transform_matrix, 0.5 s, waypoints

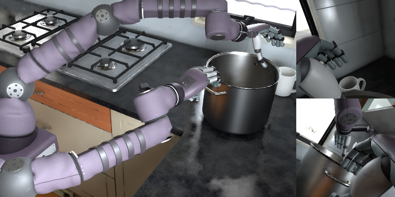R 586 479 195, 17 73 -66, 26 62 74, 52, tips 15 9 140, 21 76 141, 4 75 141, -13 74 136, -28 79 121. L 718 751 233, 54 29 -79, -19 -87 -45, 87, tips 15 9 140, 21 -93 141, 4 -93 141, -13 -94 136, -28 -97 120. Camera 907 -376 789, -42 70 -58, 85 52 1
right matrix: -0.952 0.257 0.167 0.586 0.295 0.616 0.731 0.479 0.085 0.745 -0.662 0.195; gripper: 0.052; thumb: 0.015 0.009 0.140; index: 0.021 0.076 0.141; middle: 0.004 0.075 0.141; ring: -0.013 0.074 0.136; little: -0.028 0.079 0.121
left matrix: 0.821 -0.186 0.540 0.718 -0.390 -0.874 0.291 0.751 0.418 -0.449 -0.790 0.233; gripper: 0.087; thumb: 0.015 0.009 0.140; index: 0.021 -0.093 0.141; middle: 0.004 -0.093 0.141; ring: -0.013 -0.094 0.136; little: -0.028 -0.097 0.120

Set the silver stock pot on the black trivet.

right matrix: -0.952 0.257 0.165 0.557 0.293 0.618 0.730 0.413 0.086 0.743 -0.664 0.236; gripper: 0.060; thumb: 0.015 0.005 0.140; index: 0.021 0.080 0.140; middle: 0.004 0.079 0.141; ring: -0.013 0.080 0.136; little: -0.028 0.082 0.121
left matrix: 0.814 -0.179 0.553 0.630 -0.406 -0.856 0.320 0.679 0.416 -0.485 -0.769 0.301; gripper: 0.090; thumb: 0.015 0.011 0.140; index: 0.021 -0.094 0.141; middle: 0.004 -0.094 0.141; ring: -0.013 -0.095 0.136; little: -0.028 -0.098 0.120
